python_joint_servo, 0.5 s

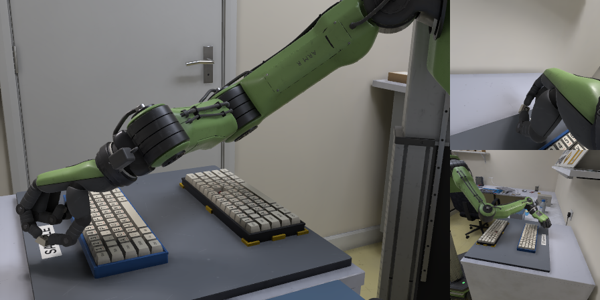R joints 8 52 90 -82 96, 484 -606 53, 31 -24 -92, -3 -97 24, 4, tips 17 32 107, 19 59 108, 6 43 68, -10 41 61. Torso joints 689. Base. Camera 995 -184 364, -92 -28 -28, -30 95 1
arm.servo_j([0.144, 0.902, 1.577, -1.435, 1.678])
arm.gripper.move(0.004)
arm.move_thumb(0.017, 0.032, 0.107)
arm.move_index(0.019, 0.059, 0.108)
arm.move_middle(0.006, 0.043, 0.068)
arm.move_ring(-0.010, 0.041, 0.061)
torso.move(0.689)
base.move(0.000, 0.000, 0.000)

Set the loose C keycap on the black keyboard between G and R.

arm.servo_j([-0.054, 1.001, 1.719, -1.172, 1.625])
arm.gripper.move(0.000)
arm.move_thumb(0.017, 0.034, 0.106)
arm.move_index(0.019, 0.056, 0.107)
arm.move_middle(0.006, 0.043, 0.069)
